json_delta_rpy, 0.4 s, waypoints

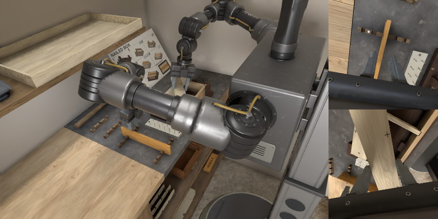R 480 -133 963, 12 20 -97, -77 -60 -21, 52. L 564 139 899, 18 0 -98, 4 -100 1, 26. Base. Camera -36 672 1589, 48 -62 -62, -83 -56 -9

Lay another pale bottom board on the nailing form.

{"right": {"position": {"x": -20.3, "y": -55.5, "z": -23.9}, "rotation": {"roll": -7.8, "pitch": 6.5, "yaw": -28.2}, "grip": 0.39}, "left": {"position": {"x": 0.0, "y": 2.0, "z": -0.7}, "rotation": {"roll": 0.4, "pitch": 0.0, "yaw": -0.2}}}
